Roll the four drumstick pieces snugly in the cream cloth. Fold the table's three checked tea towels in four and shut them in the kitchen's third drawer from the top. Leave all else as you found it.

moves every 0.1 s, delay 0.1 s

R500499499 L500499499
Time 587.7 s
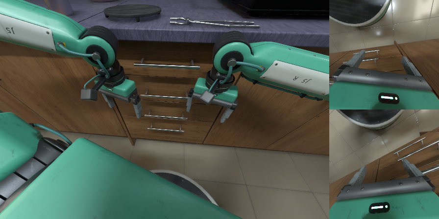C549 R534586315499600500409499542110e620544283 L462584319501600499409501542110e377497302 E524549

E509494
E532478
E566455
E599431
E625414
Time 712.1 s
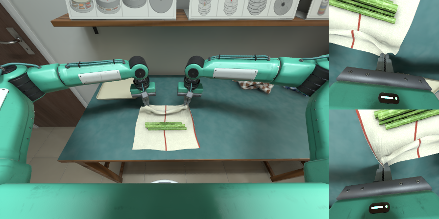C551 R527622355498600500400498504003e612552318 L475622355502600500400502496002e387559322 E500550

R500509509500496498500 L500509508501504502500
R500506505 L499505505500503501500
R500501501501499500500
hold
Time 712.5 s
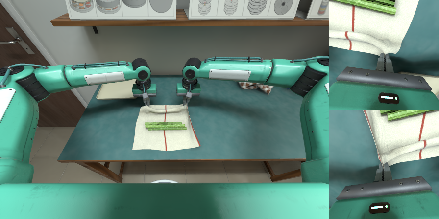C551 R527625358500600500400500501003e610553319 L475625358500600500400500500002e388560323 E500550

hold
hold
hold
R500503500 L500502501
R500506501 L500506503
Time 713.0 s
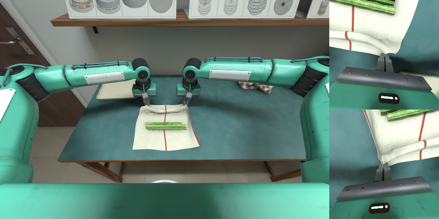C551 R527625358500600501400500500003e610553319 L475624358500600500400500500002e388560323 E500550

R500508501 L500508504
R500507502 L500508504
R500507502 L500507503
R500507501 L500507502
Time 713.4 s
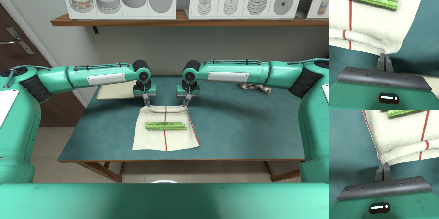C551 R527628359500600501400500500003e610555319 L475628360500600500400500500002e389562323 E500550

R500506499 L500504501
R501504498
hold
hold
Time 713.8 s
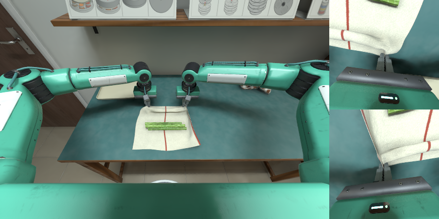C551 R527630359500600501400500500003e610556319 L475630360500600500400500500002e389563323 E500550

hold
R501499500500500500506 L499499500500500500510
R503499500500500500511 L497499500500500500512
R504499500 L496499500
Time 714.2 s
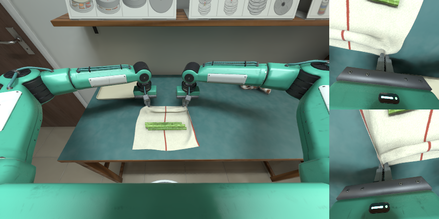C551 R527630359500600500400500500014e610556319 L474630361500600500400500500013e389563323 E500550

R504499499500500500507 L496499499500500500506
R503499500 L497499500
R503499501500500500506 L496499500500500500507
R504499501 L496499500
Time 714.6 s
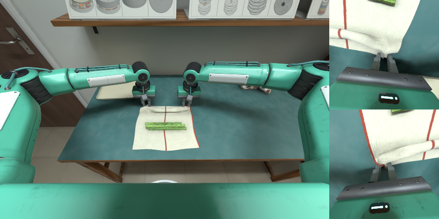C551 R529630360500600500400500500027e611556319 L473630361500600500400500500027e388563323 E500550

R504498500500500500507 L496499500500500500507
R504498500 L496498500
R504498501 L496498501
R502496502 L497496502
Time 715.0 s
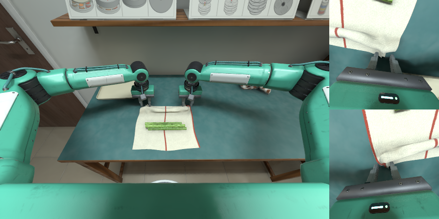C551 R530630360500600500400500500034e612556318 L471629361500600500400500500034e387563322 E500550

R501494503 L499494502
R500492503 L500492503
R500492503500500500503 L500491503
R499492503e496494502 L500491503
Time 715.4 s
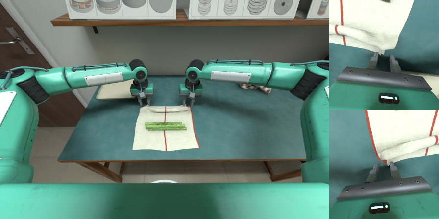C551 R531627362500600500400500500034e612555318 L471627363500600500400500500034e387562322 E500550

R499492503 L500492503
R499489504 L501490504
R498487506 L503488505
R497486506 L504486505e506492504
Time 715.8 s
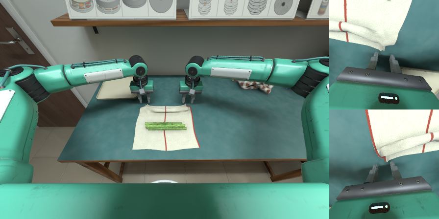C551 R531624364500600500400500500037e611552319 L471623365500600500400500500034e388560323 E500550

R497487506 L503487504e505493503
R498492503 L502491502e503495501
R499497500
hold
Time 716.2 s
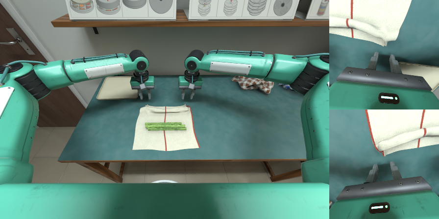C551 R530620366500600500400500500037e610551319 L472619366500600500400500500034e389558324 E500550

hold
R495500486500500500510 L505500486500500500513
R489502474500500500522 L510502474500500500524
R486502468 L512502467
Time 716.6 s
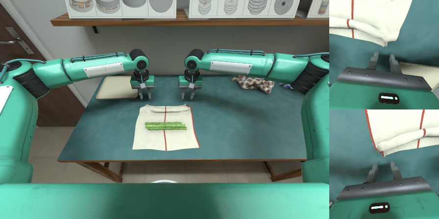C551 R528620362500600500400500500056e610551319 L474619363500600500400500500051e389558323 E500550

R486502468500500500511e496499502 L512502467500500500512
R487502468e496498502 L512502468
R488503470 L512503470
R492505477 L508505477
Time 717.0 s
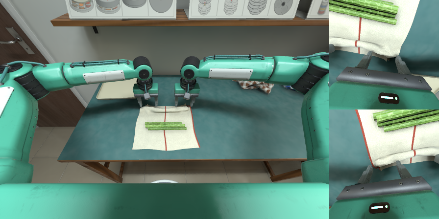C551 R522621350500600500400500500070e609551319 L478621350500600500400500500070e389559324 E500550

R497508485 L503508485
R499509490 L501509490
R500510491 L501509491
R500509491 L501509491
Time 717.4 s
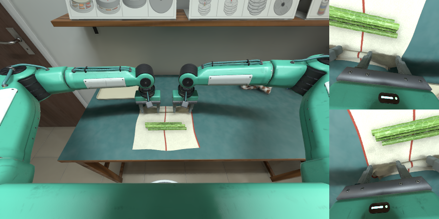C551 R521625344500600500400500500070e609553320 L480624344500600500400500500070e389561324 E500550

R500508491 L501509492
R499507495 L500508495
R500507499 L500507498
R500506500 L500506500
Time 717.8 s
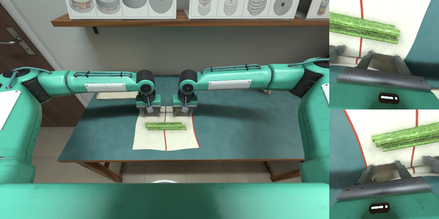C551 R521628341500600500400500500070e610555320 L480628341500600500400500500070e389563324 E500550

R500505501500500500503 L500505501500500500503
R500503505 L499503505
R500500510 L499501510e501497501
R500499512 L499499512e504497502
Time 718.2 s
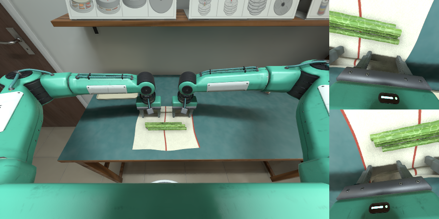C551 R521631343500600500400500500073e609556320 L480630343500600500400500500073e390564324 E500550

R501499512500500500504 L500499512501500500504
R501499511 L500499512
R500498512 L500499512
R500499512e494499503 L499499512
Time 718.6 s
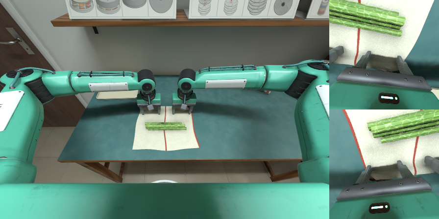C551 R521630348500600500400500500077e608556321 L480630348500600500400500500077e391563324 E500550

R500499513501500500505e494499503 L499499512500500500504
R500499512e496498502 L499499512
R500499512e496500502 L500499512500500500503
R501499512 L500499512
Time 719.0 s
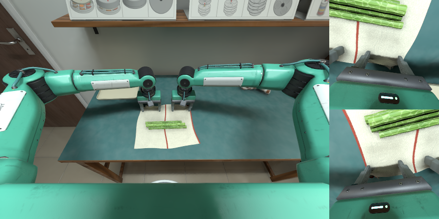C551 R521630354500600500400500500082e606555321 L480630354500600500400500500084e392563325 E500550

R501499512 L499499512
L499499507
R500499502500500500503
hold
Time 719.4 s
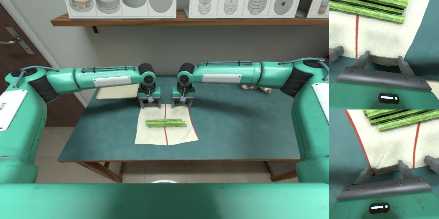C551 R521630358500600500400500500082e605555322 L480630358500600500400500500084e393563325 E500550

hold
R500499499500500500497
hold
hold
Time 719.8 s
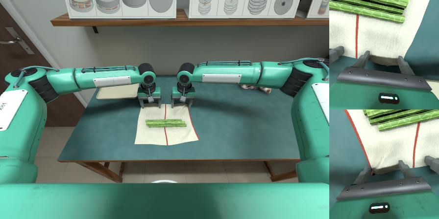C551 R521630358500600500400500500082e605555322 L480630358500600500400500500084e393563325 E500550

hold
R500493499 L499493499
R500487499 L499487499
R501484498 L499483498
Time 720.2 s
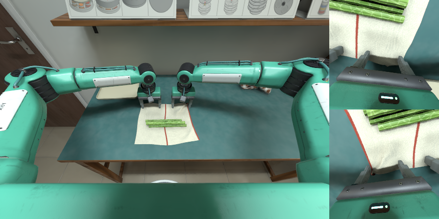C551 R521628358500600500400500500082e606554322 L479628358500600500400500500084e392562325 E500550

R501484497500499500500 L499484497500501500497
R502487493500492500500 L498486493500507500500
R503490488500485500496 L497489488500514500497e493493497
R504491484500482500500 L496491484500518500500e493494497
